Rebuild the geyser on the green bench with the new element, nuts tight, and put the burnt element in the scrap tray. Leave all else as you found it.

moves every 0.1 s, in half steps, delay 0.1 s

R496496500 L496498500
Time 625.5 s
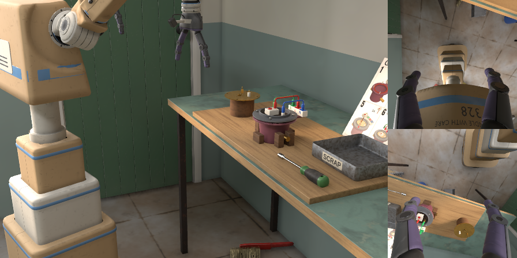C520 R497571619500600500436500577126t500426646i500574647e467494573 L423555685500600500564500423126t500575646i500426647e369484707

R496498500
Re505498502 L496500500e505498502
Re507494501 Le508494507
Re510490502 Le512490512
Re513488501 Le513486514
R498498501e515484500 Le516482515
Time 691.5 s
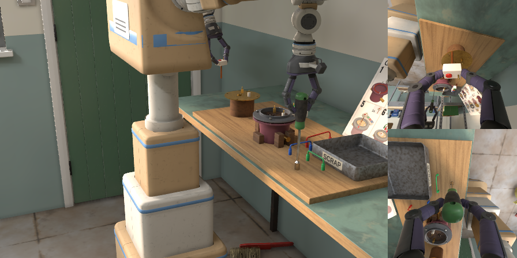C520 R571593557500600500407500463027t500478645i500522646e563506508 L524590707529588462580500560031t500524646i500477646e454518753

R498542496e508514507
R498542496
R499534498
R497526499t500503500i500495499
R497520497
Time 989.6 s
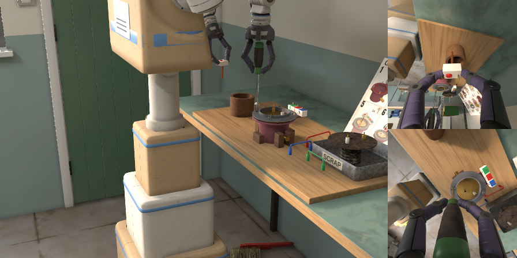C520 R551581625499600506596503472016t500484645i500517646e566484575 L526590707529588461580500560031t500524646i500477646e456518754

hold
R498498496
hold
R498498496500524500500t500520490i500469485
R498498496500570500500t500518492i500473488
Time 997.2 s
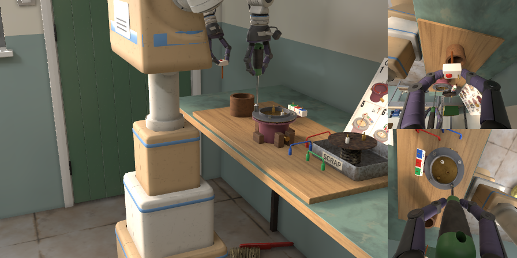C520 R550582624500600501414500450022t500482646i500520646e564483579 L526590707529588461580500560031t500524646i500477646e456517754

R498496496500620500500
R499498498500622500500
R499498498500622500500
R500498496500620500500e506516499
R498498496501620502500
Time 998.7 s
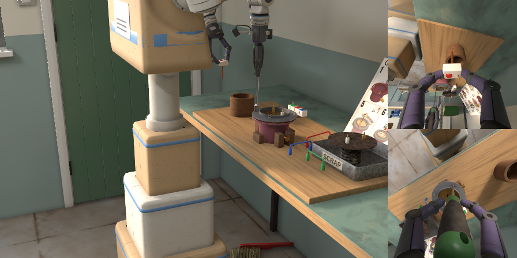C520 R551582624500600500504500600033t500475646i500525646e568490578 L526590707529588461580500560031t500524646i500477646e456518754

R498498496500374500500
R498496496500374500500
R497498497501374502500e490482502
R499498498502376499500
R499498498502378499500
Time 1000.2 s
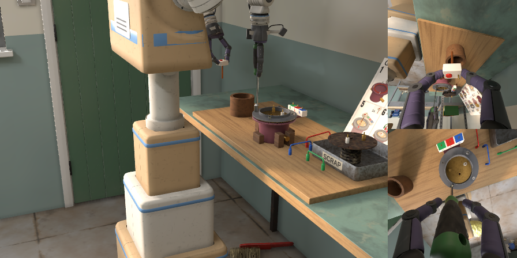C520 R551582624500600500510500400040t500471646i500528646e559476581 L526590707529588461580500560031t500524646i500477646e456517754

R498498496500378500500
R498498496500384500500t500505500
R499496498500426500500t500505500i500495500
Rt500505500i500495500
Rt500505500
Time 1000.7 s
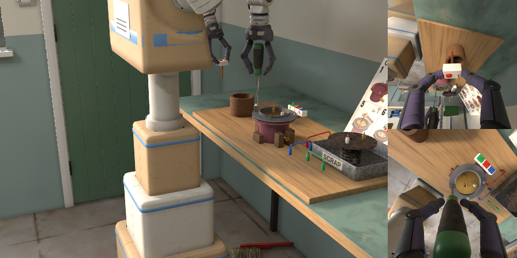C520 R550582624500600500588500452028t500477646i500523646e555473583 L526590707529588461580500560031t500524646i500477646e456518754

R498498496t500505500i500495500
R498498496502508499500t500502500i500495500
R498498496502548499500t500504498i500493498
R498498496501594502500t500509496i500486494
R498500496501618502500t500514494i500481492e515516495
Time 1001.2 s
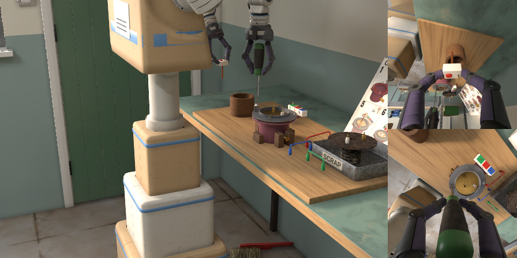C520 R551582624500600500582500443020t500481646i500519647e556473582 L526590707529588461580500560031t500524646i500477646e456518754

R499498498500622500500
R498498496500624500500t500514495
R498498496500624500500
R498498496500626500500e514518496
R499498498501624502500
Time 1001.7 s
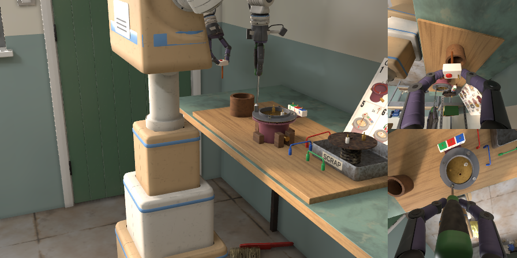C520 R551582624500600501489501401018t500483646i500517646e560477580 L526590707529588461580500560031t500524646i500477646e456517754

R498498496501624502500
R500498496500626500500e512518497
R498498496498622501500
R497498497500622500500
R498498496500624500500e510516498
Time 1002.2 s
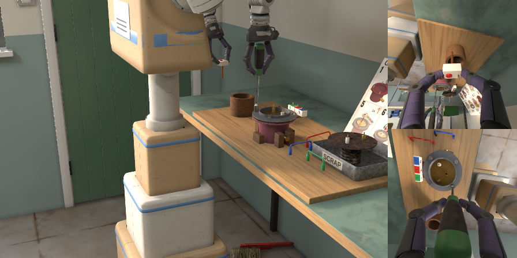C520 R551582624500600501407500464018t500483646i500517646e563482579 L526590707529588461580500560031t500524646i500477646e456518754

R498498496500624500500
R498498496501624502500
R498498496501624502500
R498498496500624500500e507516501
R498498496500624500500
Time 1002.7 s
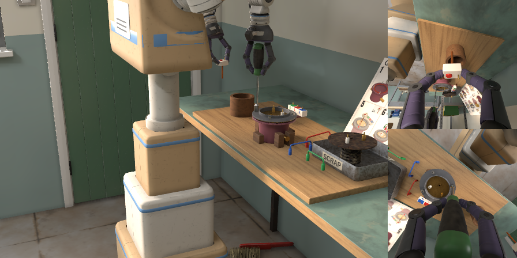C520 R551582624500600501425499566018t500483646i500517646e566487578 L526590707529588461580500560031t500524646i500477646e456518754

R497498499500624500500
R498498496501624502500t500510497i500486495e506516499
R498498496501624502500t500503499i500495499
R498498496500608500500t500499500i500501500
R499498498500528500500t500497500i500503500
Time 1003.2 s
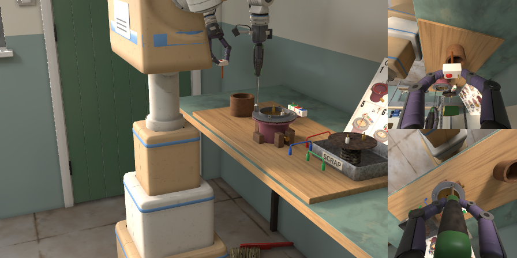C520 R551582624500600501525499597019t500482646i500518646e568490577 L526590707529588461580500560031t500524646i500477646e456518754

R499498498500438500500t500495500i500505500
R498498496500386500500t500490500i500510500e493482503
R498498496500378500500t500492500i500508500
R498498496500376500500i500505500
R498498496500378500500t500499500
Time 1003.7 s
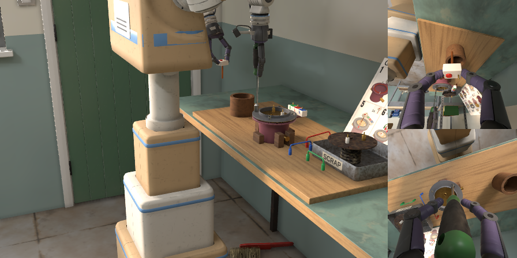C520 R551582624500600500483500599037t500473646i500527647e567489578 L526590707529588461580500560031t500524646i500477646e456517754

R497498497502376499500e487480506
R498498496502376499500
R498498496500378500500
R499496498499378498500
R499498498501376497500e488482508
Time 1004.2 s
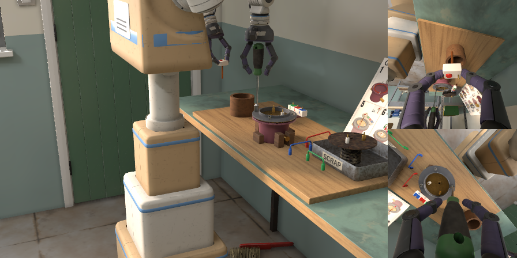C520 R550582624499600501405499531040t500471646i500528647e565485578 L526590707529588461580500560031t500524646i500477646e456518754

R498498496502378499500
R498498495500376500500
R498498496500378500500e485482507
R499498498500376500500
R499496498501376497500
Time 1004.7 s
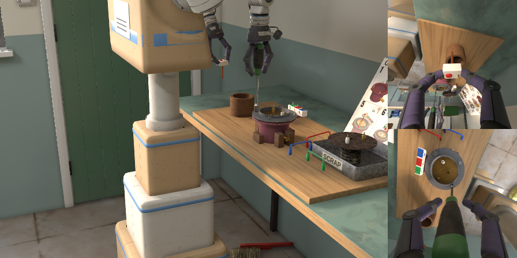C520 R550582624500600500429500429040t500471646i500528647e562480580 L526590707529588461580500560031t500524646i500477646e456517754

R498496496501378497500
R498498496500376500500e485484507
R500498496500376500500
R499498498502376499500t500505500i500495500
R498496496502376499500e484484509
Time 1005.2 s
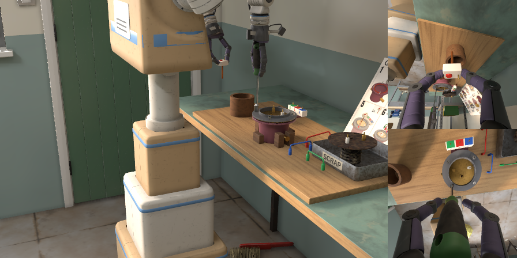C520 R551582624500600500530500405040t500471646i500528647e558476581 L526590707529588461580500560031t500524646i500477646e456518754

R498498496500384500500t500505500i500495500
R498498496500426500500t500505500i500495500
R498498496500470500500t500505500i500495500
Rt500505500i500495500
Rt500503500i500495500
